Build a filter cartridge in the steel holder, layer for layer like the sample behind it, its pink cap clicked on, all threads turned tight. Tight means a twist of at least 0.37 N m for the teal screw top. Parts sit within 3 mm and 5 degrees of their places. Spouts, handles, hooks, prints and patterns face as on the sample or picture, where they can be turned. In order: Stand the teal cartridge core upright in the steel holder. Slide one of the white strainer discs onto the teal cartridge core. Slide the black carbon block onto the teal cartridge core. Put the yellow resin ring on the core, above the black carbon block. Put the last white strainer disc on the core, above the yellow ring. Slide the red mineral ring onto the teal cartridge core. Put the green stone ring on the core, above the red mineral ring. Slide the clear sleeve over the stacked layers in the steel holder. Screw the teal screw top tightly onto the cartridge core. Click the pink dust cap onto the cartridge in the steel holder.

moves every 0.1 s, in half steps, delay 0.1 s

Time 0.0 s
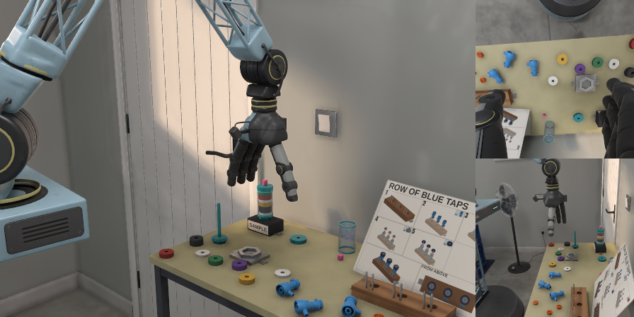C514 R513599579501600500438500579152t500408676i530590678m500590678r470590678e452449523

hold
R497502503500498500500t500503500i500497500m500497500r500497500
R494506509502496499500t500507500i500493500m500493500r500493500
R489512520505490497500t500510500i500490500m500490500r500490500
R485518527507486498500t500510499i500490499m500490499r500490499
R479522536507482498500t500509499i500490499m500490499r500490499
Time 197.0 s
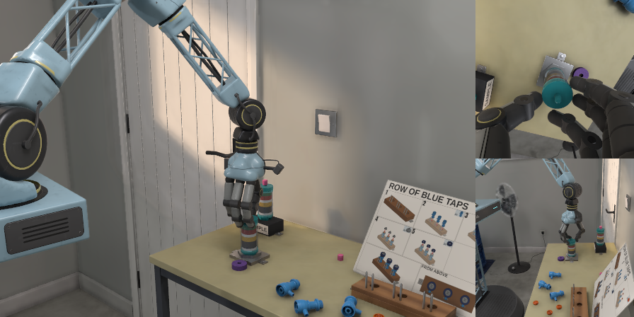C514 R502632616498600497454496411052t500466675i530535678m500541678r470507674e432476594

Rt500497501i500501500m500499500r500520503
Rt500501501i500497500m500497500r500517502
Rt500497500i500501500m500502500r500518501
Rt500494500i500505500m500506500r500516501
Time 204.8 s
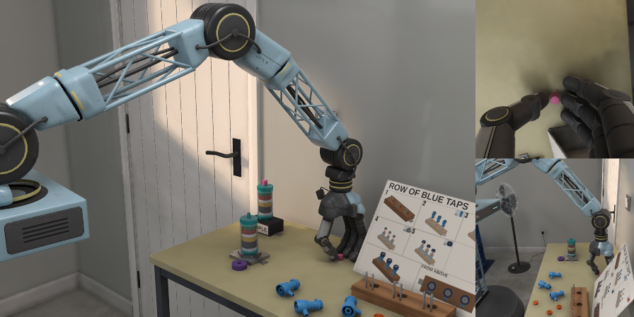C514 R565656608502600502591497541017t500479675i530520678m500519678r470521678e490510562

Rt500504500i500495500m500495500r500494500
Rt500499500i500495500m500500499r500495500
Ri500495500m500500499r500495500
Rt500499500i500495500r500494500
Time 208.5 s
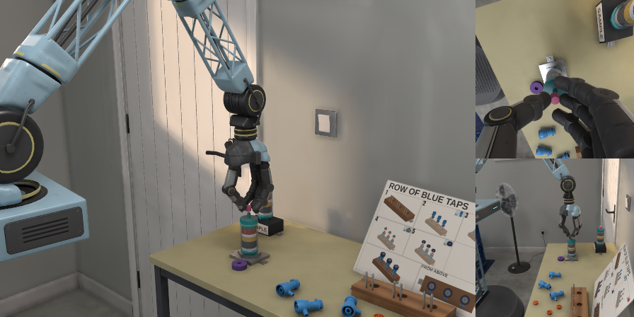C514 R503623614502600502589497546011t500482675i530507677m500517678r470507677e451463563

R500516500
R500514500
hold
hold
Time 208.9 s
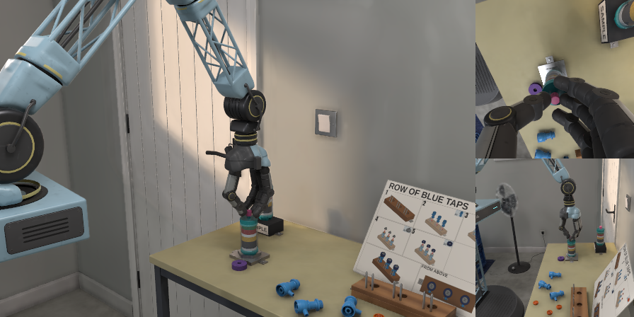C514 R503626614502600502588497547011t500482675i530507677m500517678r470507677e453465565

hold
Rt500501500m500497499
Rt500501500m500499500
Rt500499500i500501500m500501500r500501500
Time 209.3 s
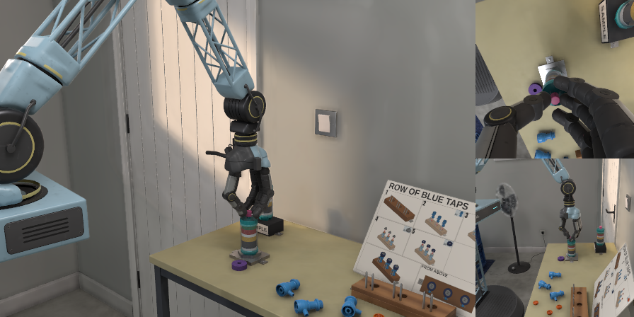C514 R503626614502600502588497547012t500482675i530507677m500517678r470507677e453465565

hold
Rt500499500i500502500m500501500r500502500
Rt500498500i500502500m500501500r500502500
Rt500494500i500506500m500505500r500506500
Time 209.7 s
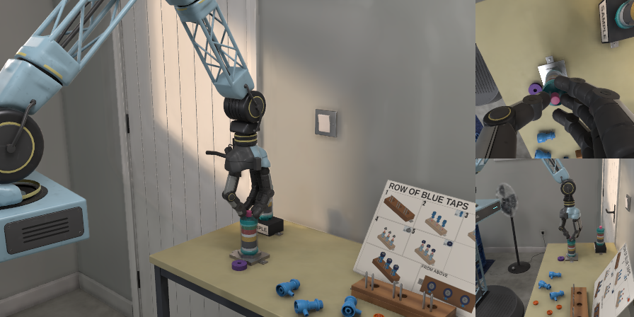C514 R503626614502600502588497547014t500481675i530508677m500519679r470508677e453465565

Rt500491500i500513501m500508500r500513501
Rt500489500i500517501m500510500r500517501
Ri500514501m500506500r500514501
Rt500496500
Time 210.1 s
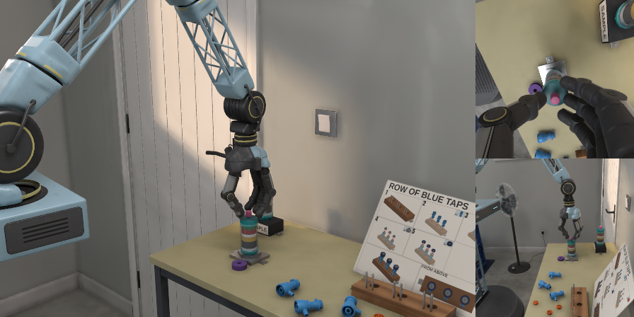C514 R503626614502600502588497547029t500473676i530519678m500526679r470519678e453465565

Rt500499500m500500499
hold
Rt500501500m500499500
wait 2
R500494500
R500484500
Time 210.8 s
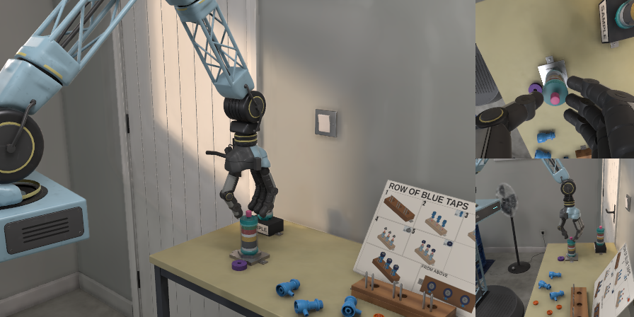C514 R503626614502600502588497547034t500470676i530527678m500528678r470527678e453465565

R497476497
R489474493
R480484489
R469496484
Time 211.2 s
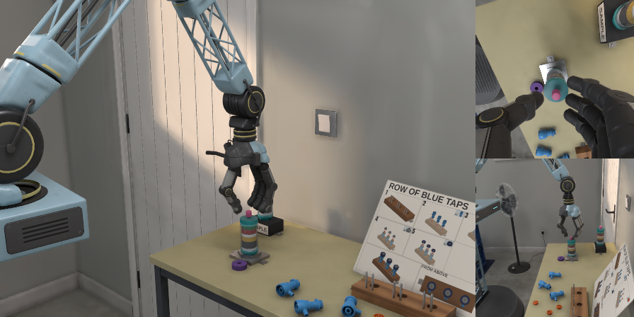C514 R503622614502600502588497547034t500470676i530527678m500527678r470527678e451463563

R471510483
R482516489
R495516497
R496520499
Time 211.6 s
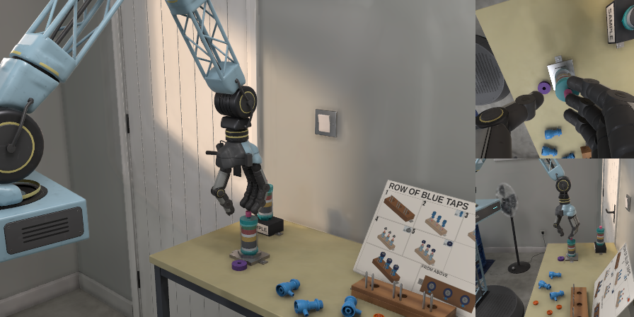C514 R498623611503600502588497547034t500470676i530527678m500527678r470527678e448461562

R496526499m500501501
R497530497
R497530497m500503503
Rm500505505
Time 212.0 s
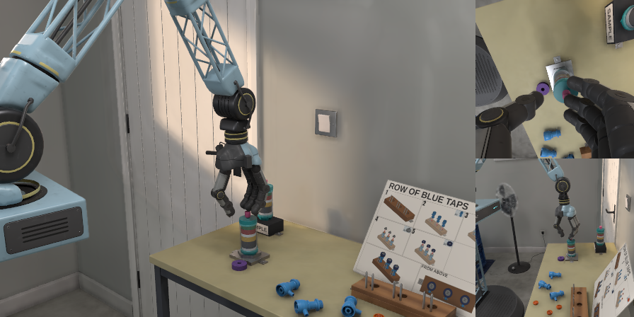C514 R498624611504600503588495547030t500470676i530527678m500524674r470527678e448461563

Rm500506506
Rm500507507
Rm500508507
Rm500509507
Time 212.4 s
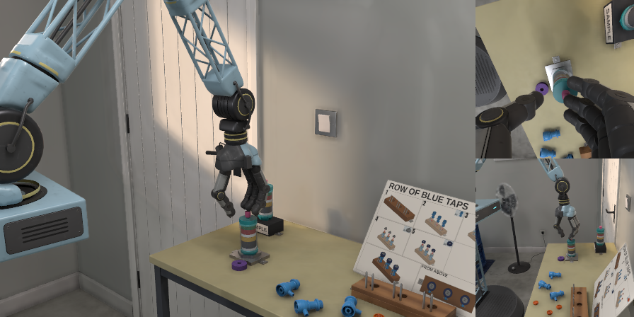C514 R498624611505600503588494547032t500470676i530527678m500525675r470527678e448461563

R493522496m500508507
R493512496m500508507
R498500500
R506492501m500507505
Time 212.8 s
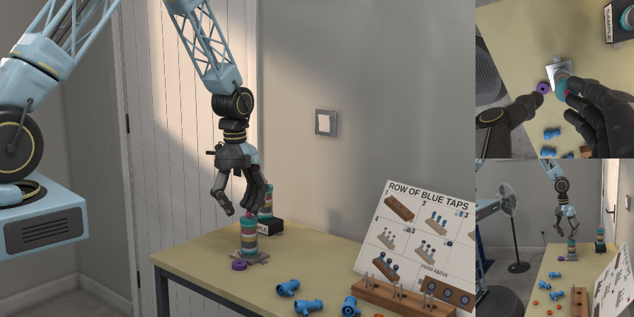C514 R498623611505600503588494547035t500470676i530527678m500528679r470527678e447460563

R519492509
R531496516m500504501e525514500
R531506518m500498498
R520518511i500499500m500491496r500499500
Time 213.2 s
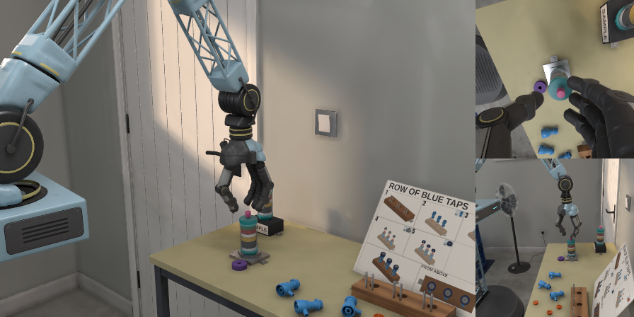C514 R502622613503600502588497547040t500470676i530527678m500534683r470527678e449461562

R507526504t500503500i500496500m500489496r500495500
R502528500t500504501i500495500r500494500
R500520500t500504500i500495500m500495499
R498510500t500501500i500499500m500498500r500499500
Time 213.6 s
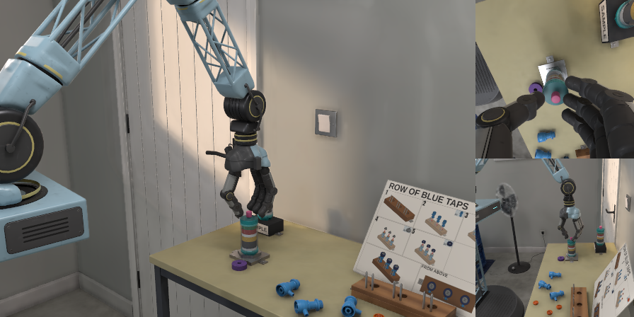C514 R503627614502600501588498547026t500473676i530523678m500523678r470522678e453465564

Rt500504499i500498499m500497499r500497499
R500500500t500502500i500499500m500499500r500499500
Rt500505500i500495500m500496500r500496500
Rt500504500m500495500r500495500
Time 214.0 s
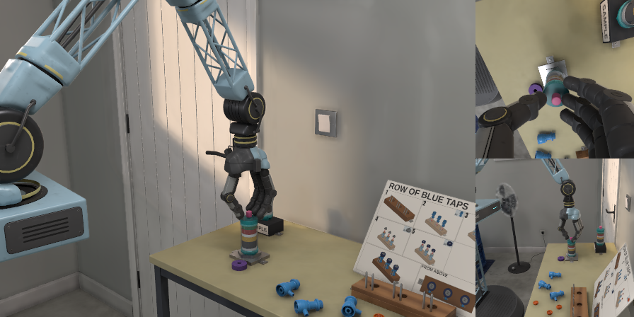C514 R503627614502600502588497547022t500475676i530521678m500521678r470521678e453465565

Rt500505500i500495500m500495500r500495500
Rt500505500i500495500m500495500r500495500
Rt500504500i500495500m500495500r500495500
Rt500499500i500495500m500499500r500495500
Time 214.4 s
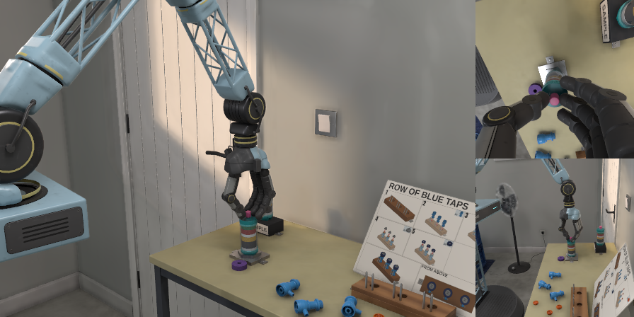C514 R503627614502600502588497547013t500480676i530516678m500517679r470515678e453466565

Rt500499500i500495500m500500499r500495500
Ri500495500r500495500
Ri500495500r500495500
Rt500503499i500500499m500497499r500500499
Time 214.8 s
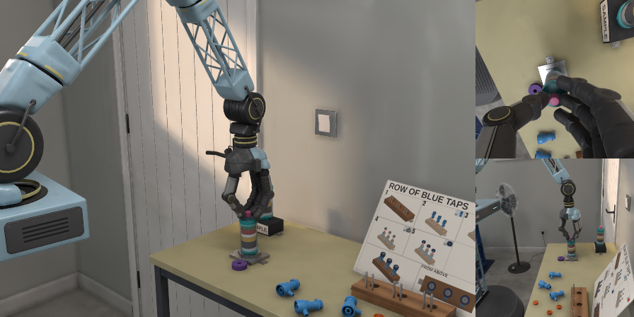C514 R503627614502600502588497547014t500479676i530510678m500517678r470509678e453466565

Rt500506498i500500499m500495499r500500499
Rt500506498i500500499r500500499
hold
Rm500494499
Rm500494498
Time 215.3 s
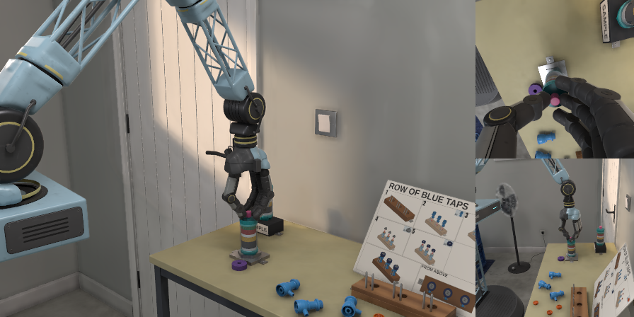C514 R503627614502600502588497547011t500482675i530508677m500516679r470508677e453466565

Ri500499500r500499500
hold
R500498498
R500492498
R500488500
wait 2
R500498500
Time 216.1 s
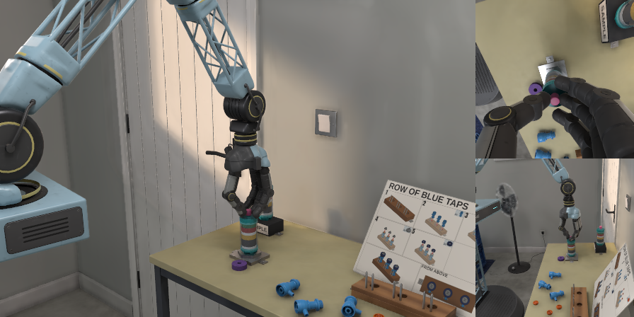C514 R503626614502600502588497547011t500482675i530508677m500516679r470507677e453465564

hold
hold
hold
R500506498
R500512498t500503499m500495498
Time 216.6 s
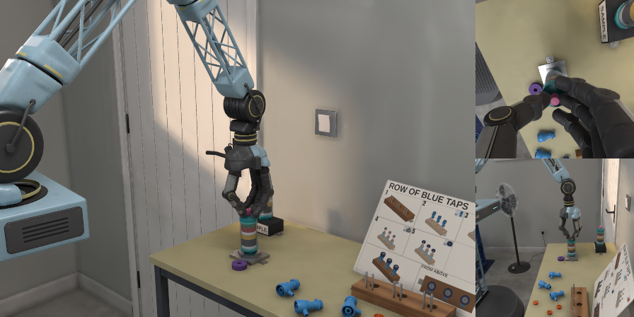C514 R503626614502600502588497547011t500482675i530508677m500516679r470507677e453465564

Rt500501500m500498500
Rt500499500m500501500
Ri500501500r500501500
Rt500499500i500502500m500501500r500502500
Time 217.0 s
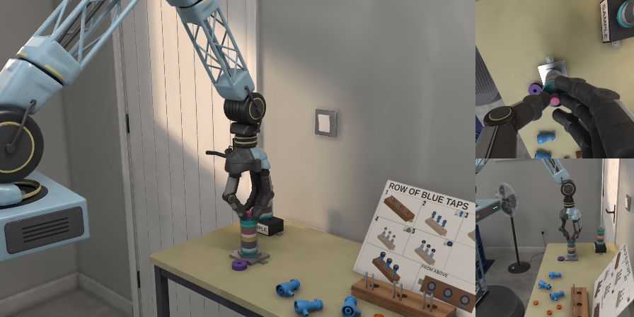C514 R503627614502600502588497547013t500481676i530508677m500517679r470507677e454466565

Rt500499500m500501500
Rt500497500i500504500m500503500r500504500
Rt500493500i500509500m500506499r500509500
Rt500490500i500515501m500508499r500516501
Ri500514501r500514501
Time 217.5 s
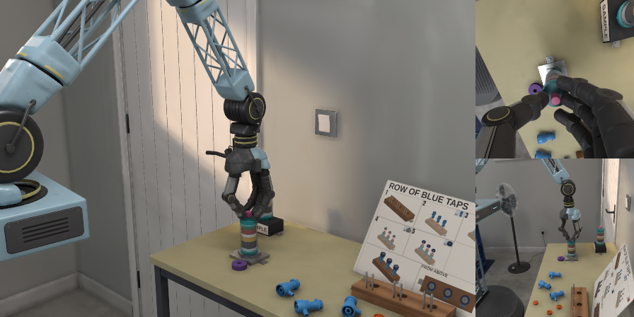C514 R503627614502600502588497547019t500478676i530512677m500521679r470512677e453466565

Rt500495500r500510501
Rt500499500m500501500
hold
hold
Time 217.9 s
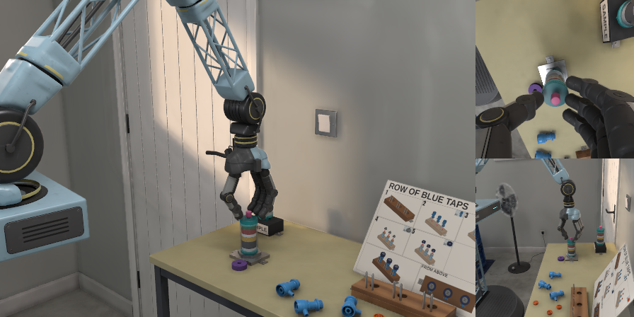C514 R503627614502600502588497547033t500471676i530526678m500527678r470526678e453466565

R500486500
R500466500
R500436500
R498416500
R500402500
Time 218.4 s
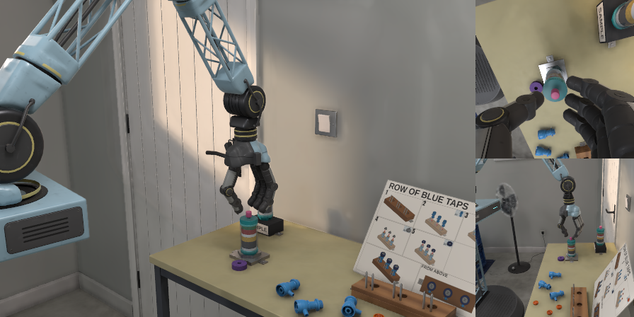C514 R503621614502600502588497547033t500471676i530526678m500527678r470526678e451462562

R500404500
R502424500
R502450500
R500476500
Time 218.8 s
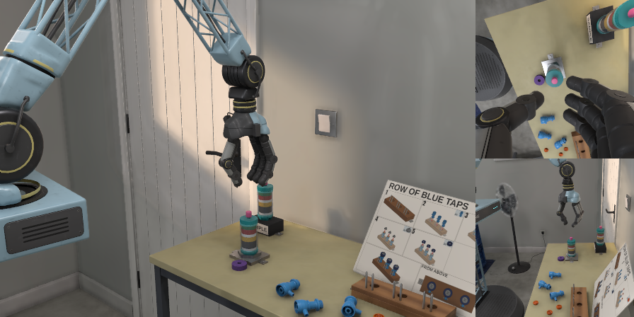C514 R503603614502600502588497547032t500471676i530526678m500527678r470526678e443453555

hold
R500500500
hold
hold
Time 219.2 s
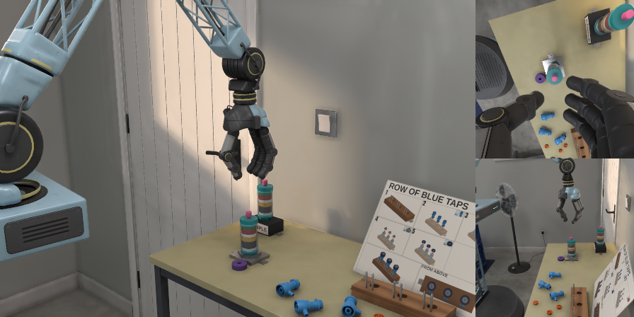C514 R503600614502600502588497547032t500471676i530526678m500527678r470526678e441452554

hold
hold
hold
hold
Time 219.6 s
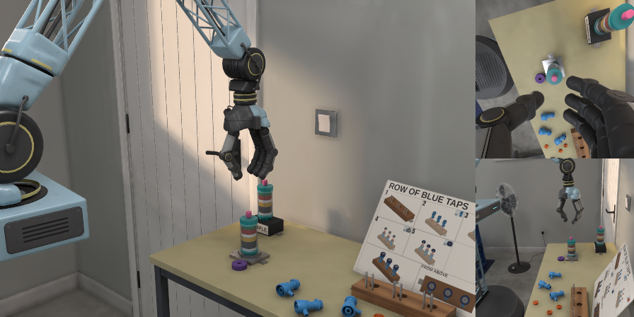C514 R503600614502600502588497547032t500471676i530526678m500527678r470526678e442452554

hold
hold
hold
hold
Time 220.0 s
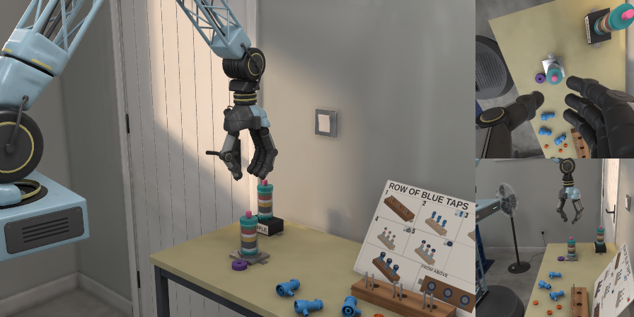C514 R503600614502600502588497547032t500471676i530526678m500527678r470526678e442452554

done
